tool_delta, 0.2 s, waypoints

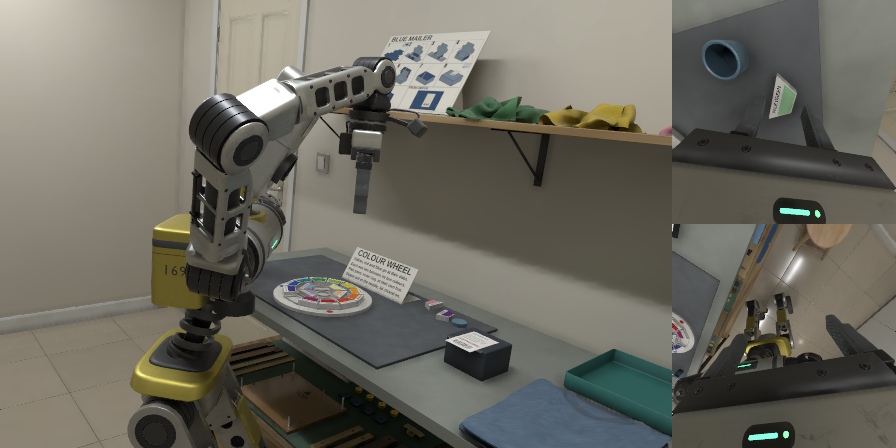R 56 148 927, 0 100 0, -5 0 -100, 110. L -268 544 1892, 0 100 0, -24 0 97, 51. Base. Camera 598, 2 20 98, 100 -9 0

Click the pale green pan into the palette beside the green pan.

R500500500 L501500501500501500500 B500500500
